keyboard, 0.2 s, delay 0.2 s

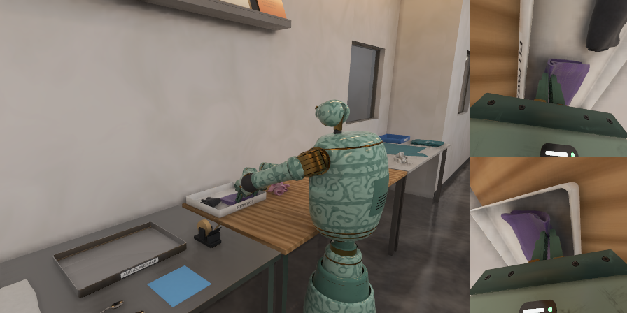R 117 658 1818, -34 88 33, 62 48 -62, 7. L 13 660 1712, -33 88 34, -62 -47 63, 4. Base. Camera 706, 0 22 98, 100 1 0

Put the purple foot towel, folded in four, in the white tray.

R> d1 f3 s1 k1 l1 x2 L> d2 f3 s1 k1 l1 x4
